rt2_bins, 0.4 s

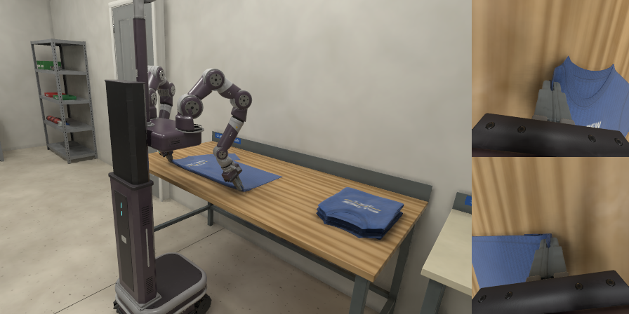R 287 -313 29, 43 -24 -87, -90 -4 -43, 4. L 293 309 27, 44 22 -87, 90 -5 44, 4. Base. Camera -765 -1225 617, 71 64 -29, 68 -73 4

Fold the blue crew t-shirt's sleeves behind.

0 126 128 127 127 128 128 255 126 128 126 130 128 128 254 128 128 128
